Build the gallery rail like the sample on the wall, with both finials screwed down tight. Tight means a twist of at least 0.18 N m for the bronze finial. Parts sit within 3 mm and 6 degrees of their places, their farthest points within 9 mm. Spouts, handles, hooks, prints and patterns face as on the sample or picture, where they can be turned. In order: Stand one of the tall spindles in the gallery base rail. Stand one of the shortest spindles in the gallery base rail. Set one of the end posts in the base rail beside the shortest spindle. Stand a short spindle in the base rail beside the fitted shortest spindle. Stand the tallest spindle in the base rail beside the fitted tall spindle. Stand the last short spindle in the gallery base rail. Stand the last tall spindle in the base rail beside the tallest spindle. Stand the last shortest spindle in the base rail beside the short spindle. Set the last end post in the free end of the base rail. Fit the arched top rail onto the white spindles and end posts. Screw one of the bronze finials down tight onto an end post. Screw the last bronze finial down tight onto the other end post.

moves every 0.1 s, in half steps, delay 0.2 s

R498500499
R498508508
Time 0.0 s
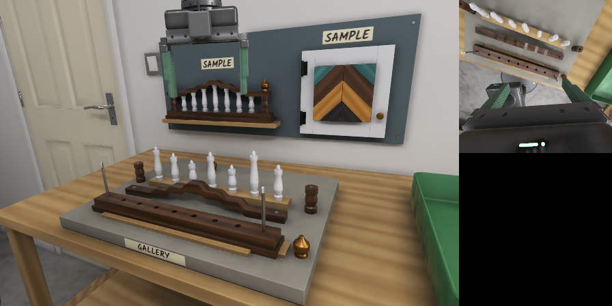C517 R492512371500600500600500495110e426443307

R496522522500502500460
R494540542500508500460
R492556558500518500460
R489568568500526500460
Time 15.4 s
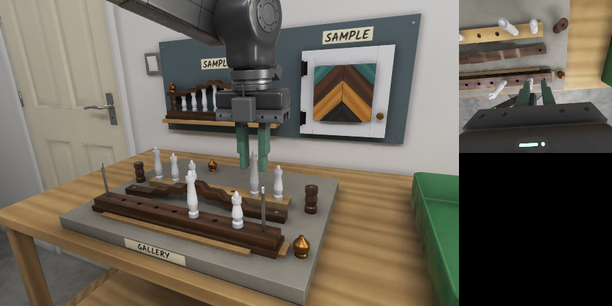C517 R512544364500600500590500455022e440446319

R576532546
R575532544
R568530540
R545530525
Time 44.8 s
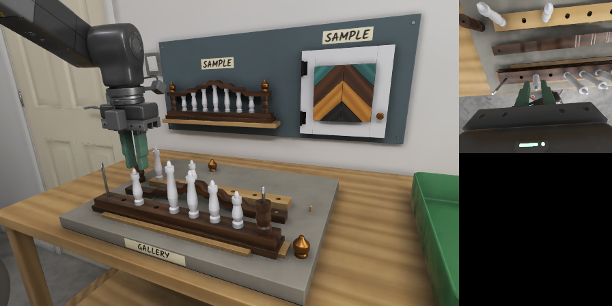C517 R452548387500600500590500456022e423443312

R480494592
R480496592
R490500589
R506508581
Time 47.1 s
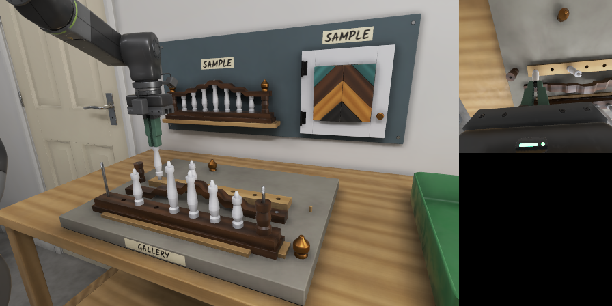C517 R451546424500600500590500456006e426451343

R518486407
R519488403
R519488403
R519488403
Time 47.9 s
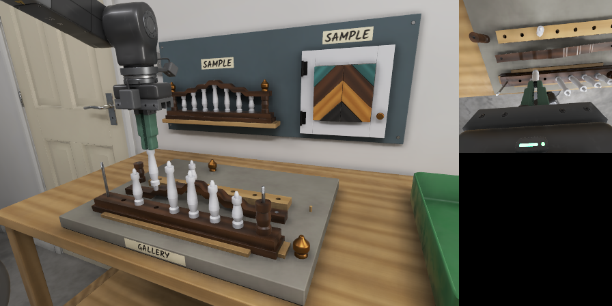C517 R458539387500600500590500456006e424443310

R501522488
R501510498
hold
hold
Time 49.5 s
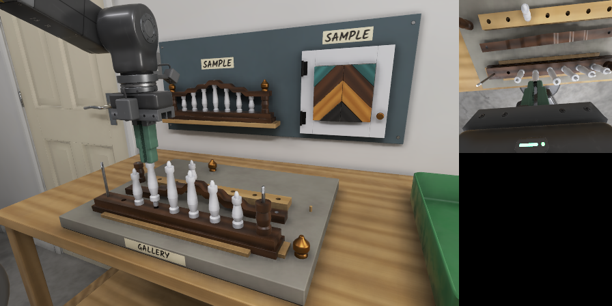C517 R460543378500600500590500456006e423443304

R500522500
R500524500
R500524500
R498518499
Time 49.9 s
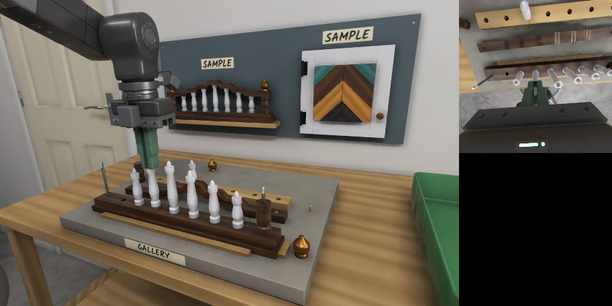C517 R460546378500600500590500456006e423443306

hold
hold
R498508499
R498500499500502500516
R498498499
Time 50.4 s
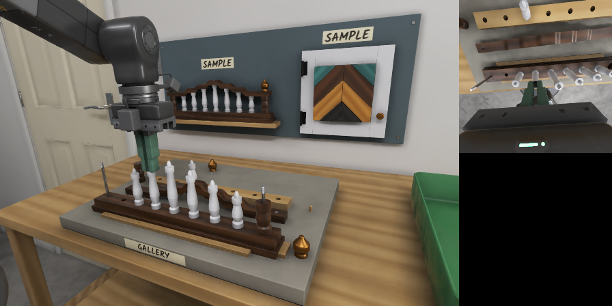C517 R461547378500600500590500456006e423443307

hold
hold
hold
R501498498
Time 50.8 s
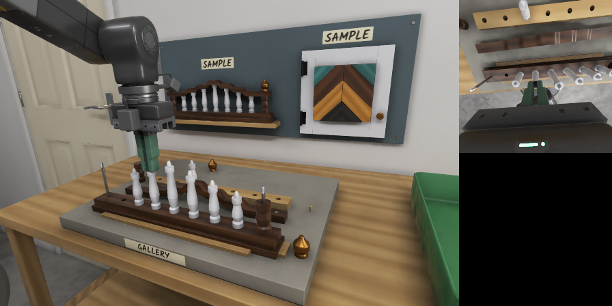C517 R460547378500600500589500455006e423443306

R502496501
R506490514
R514488531
R527496560
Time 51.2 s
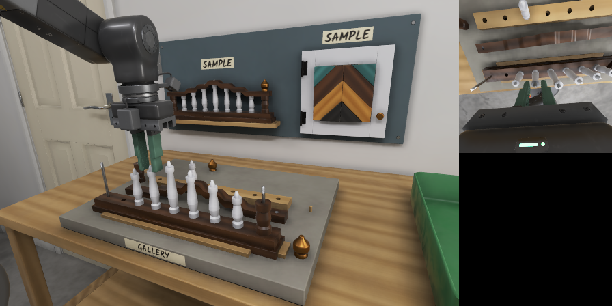C517 R461547378500600500589500455022e423443306

R537510583
R540522594
R539530592
R535532589
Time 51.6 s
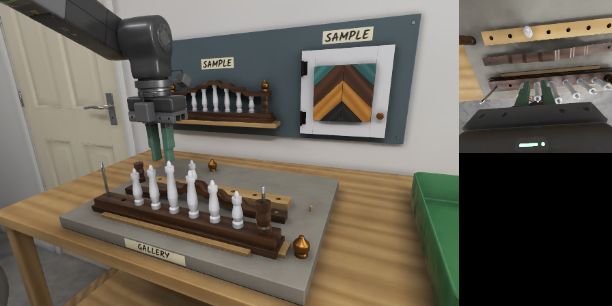C517 R466546390500600500589500455022e427444318

R532532580
R521530552
R508528523
R501516504
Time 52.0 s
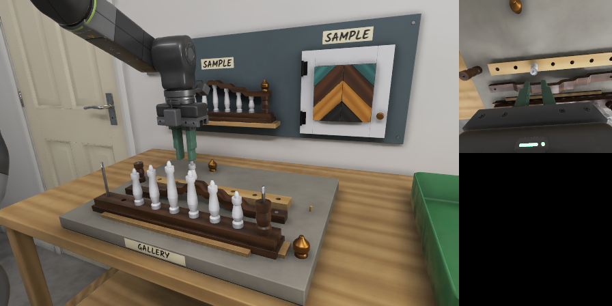C517 R474553409500600499589500455022e434450339

hold
hold
hold
hold
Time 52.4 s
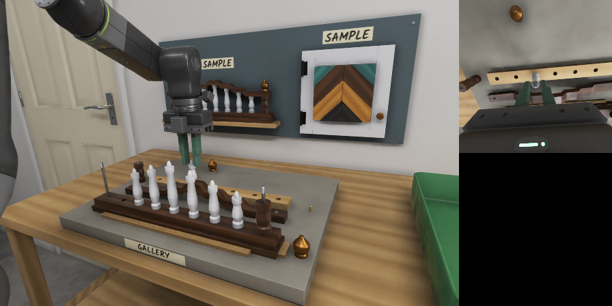C517 R475557413500600500589500455022e435452343

hold
R499498498
hold
R499498498
hold
hold
R499498498500500500478
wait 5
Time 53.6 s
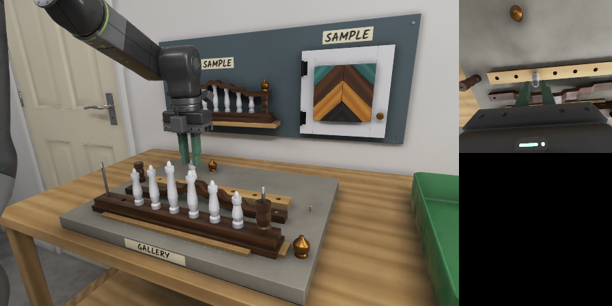C517 R475557412500600500589500455012e435452343

R499490498
R499474498
R493454488
R485438471
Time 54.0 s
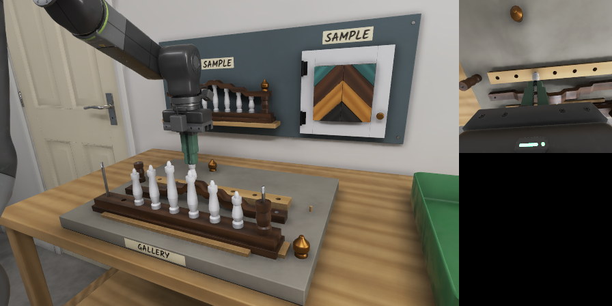C517 R475555412500600500589500455006e435452342

R463442454
R435462442
R415486439
R406504442
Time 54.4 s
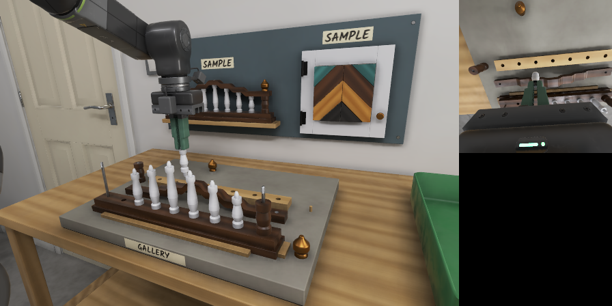C517 R469544405500600500589500455006e431448332

R405512446
R406514449
R423516457
R450518471
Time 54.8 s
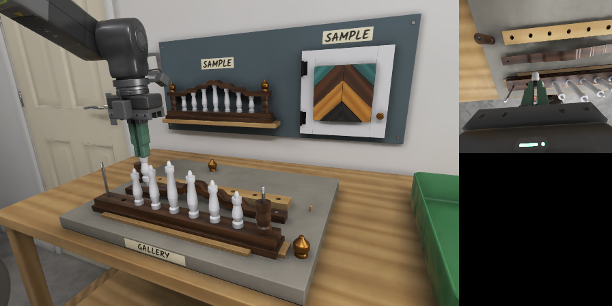C517 R449545393501600500589499455006e424444317

R475516487
R491508495
hold
hold
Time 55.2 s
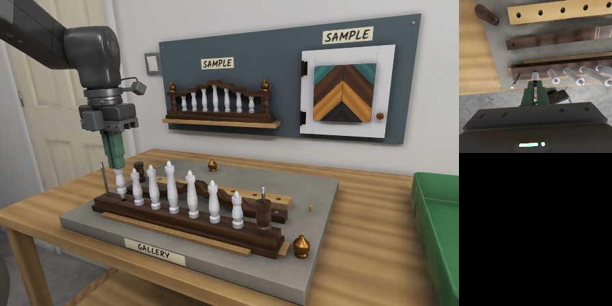C517 R440548388500600500589500455006e422443310

hold
hold
R501500502
hold
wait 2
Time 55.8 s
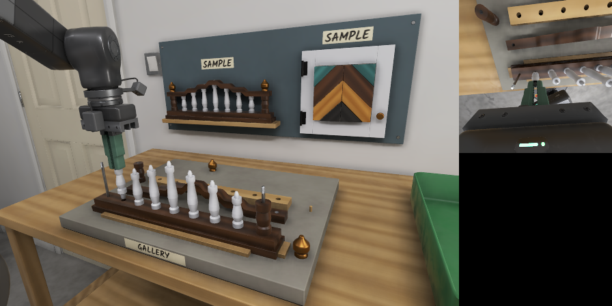C517 R440549388500600500589500455006e422443310

R499502498
R499504498
R500510500
R500514500
R501518498
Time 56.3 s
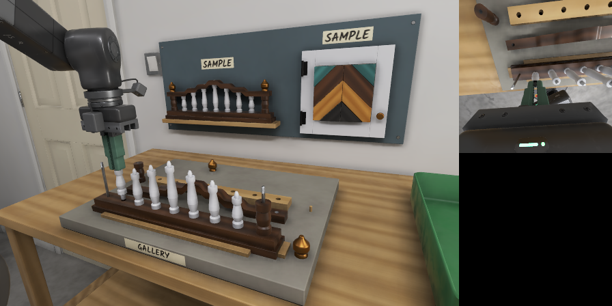C517 R440549388500600500589500455006e422443310

R501522498
R501526498
R498526499
R498520499
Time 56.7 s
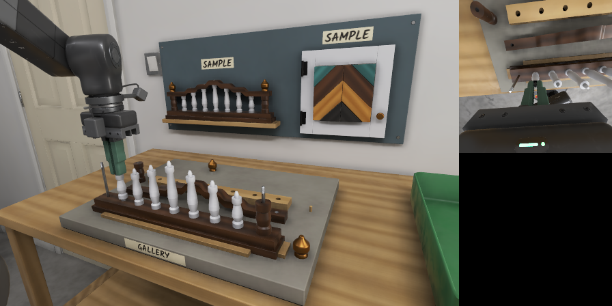C517 R440552388500600500589500455006e422443312

hold
hold
R500516500
hold
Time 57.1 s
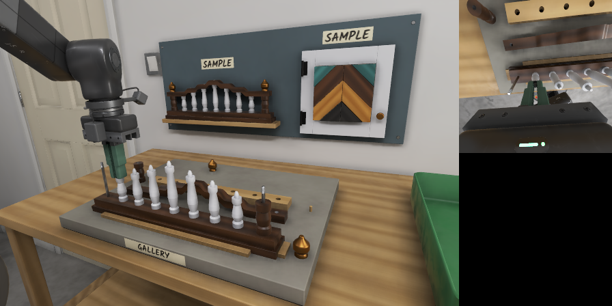C517 R440554388500600501589500455006e422443313

R500506500
R500498500498500501516
hold
R500496500500500500500
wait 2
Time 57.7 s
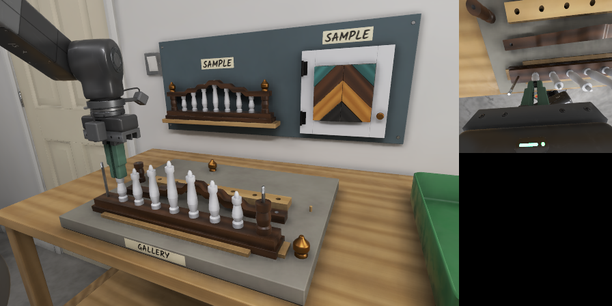C517 R440554388500600499589500455006e422444313

hold
R500496500
R501480498
R499460502500498500500
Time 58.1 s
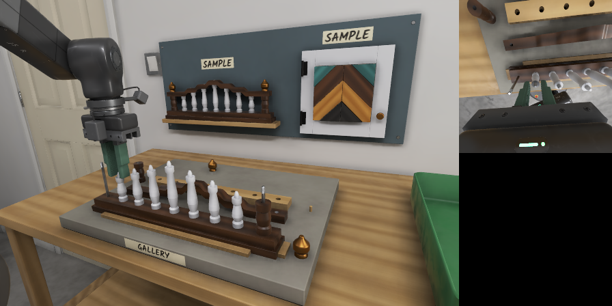C517 R440553388500600500589500455022e422444313

R495444517500488500500
R489440539500480500522
R484464566500474500500
R479492590500472500500
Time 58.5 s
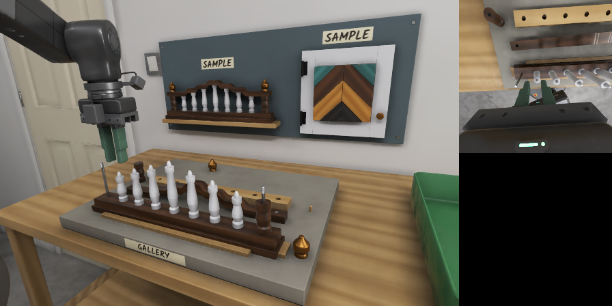C517 R439544391500600500592500460022e422443310

R477506604500470500500
R477510604500470500500
R481518598500472500500
R486528594502472501500
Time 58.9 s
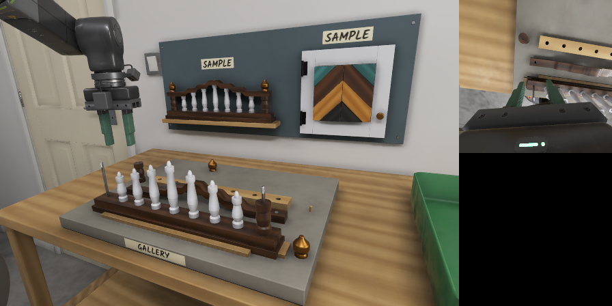C517 R435541410500600499598500481044e421445324

R501550577502472501500
R515568558502476501500
R516562533502486501500
R507546512
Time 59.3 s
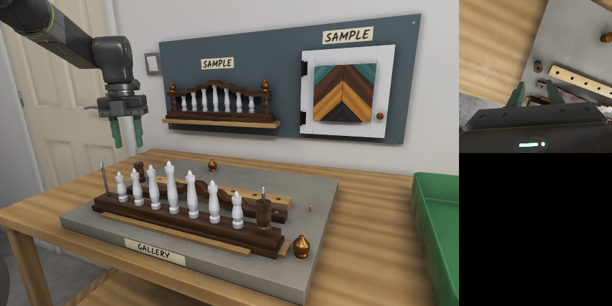C517 R433550429500600499600500502044e420452344

R502522501
R501506498
hold
hold
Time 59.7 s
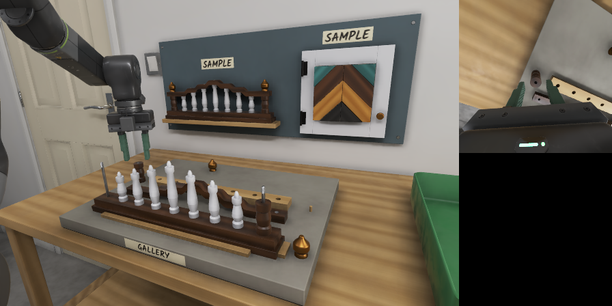C517 R435559433500600500600500506044e421455353

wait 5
R501512496
R501524496
R501530498
R499528498
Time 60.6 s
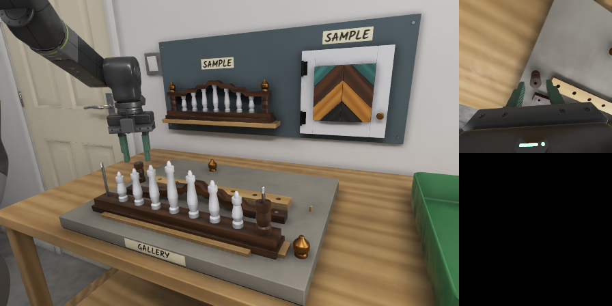C517 R435560432500600500600500506044e421456353

R499516498
hold
R501498498
R501498498500500500460
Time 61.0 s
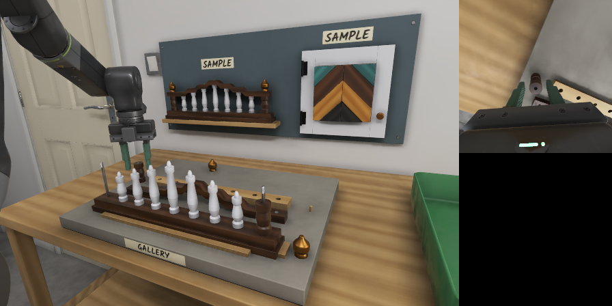C517 R435565432500600500600500506044e421457355

R501498498500500500460
R501498498500500500460
R501500498500500500460
R501500498500500500477
hold
R501492498
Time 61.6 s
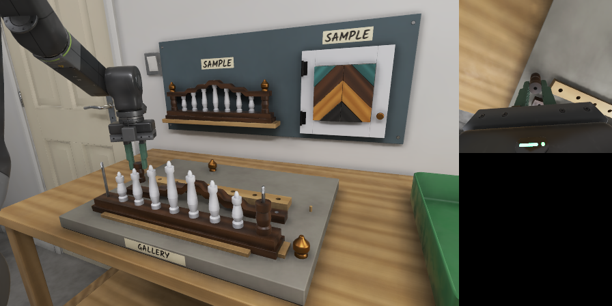C517 R435565432500600500600500506022e421457355

R501478498
R499460487500496500500
R497450468500492500500
R496444449500486500500
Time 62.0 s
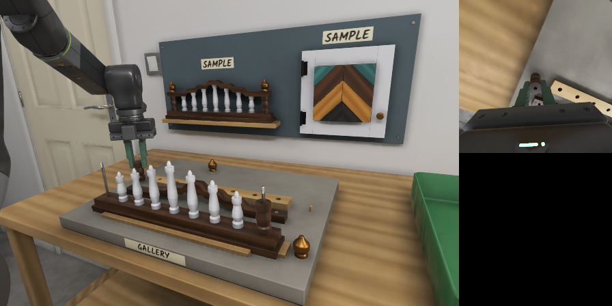C517 R435563432500600500600500506022e421456354

R496438434500476500500
R495436428500470500500
R494436426500468500500
R493436428498466499500
